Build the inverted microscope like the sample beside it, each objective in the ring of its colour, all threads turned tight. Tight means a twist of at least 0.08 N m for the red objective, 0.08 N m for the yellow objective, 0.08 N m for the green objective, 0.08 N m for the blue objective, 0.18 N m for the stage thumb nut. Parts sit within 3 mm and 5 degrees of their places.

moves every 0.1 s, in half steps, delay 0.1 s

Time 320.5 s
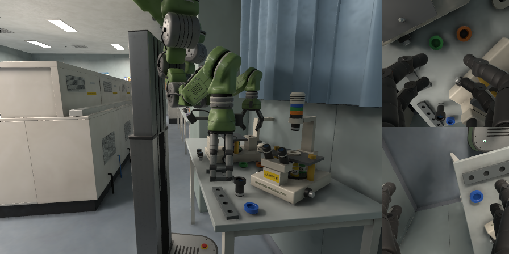C510 R518548377500600500514500599126t518426647i518574647m482574647r482426647e488503446 L574546499500600500594500465046t519531647i518469646m482469647r482531646e511511536

hold
hold
L516508516508500485500
L527514537517500467500e470526516
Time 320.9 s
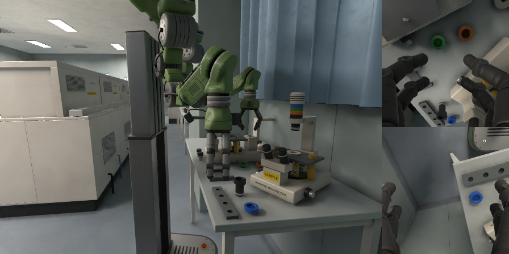C510 R517547377500600500514500599126t518426647i518574647m482574647r482426647e487503446 L573546499500600500594500465046t519531647i518469646m482469647r482531646e511511536

L545516561529500446500
L562512579536500429500
L571506588540500422500e433536547
L578506590540500422500
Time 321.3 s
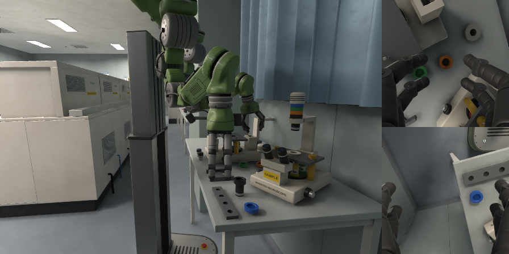C510 R517548377500600500514500599126t518426647i518574647m482574647r482426647e488503446 L582548509527595515591479464046t519531647i518469646m482469647r482531646e503519541

L583510591539500428500
L583514591531496435500
L579522592505480437500
L577528593472466435500
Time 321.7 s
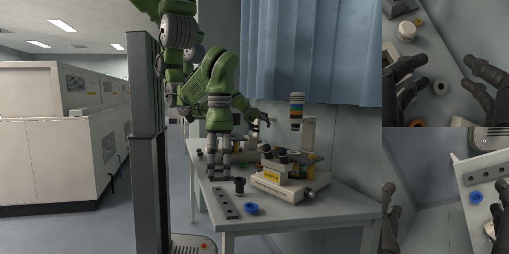C510 R517547377500600500514500599126t518426647i518574647m482574647r482426647e488503446 L599549528569562537571448454046t519531647i518469646m482469647r482531646e492524548

L568530585444458438500
L557530578425454445500
L550532570414452450500
L543534562410450458500
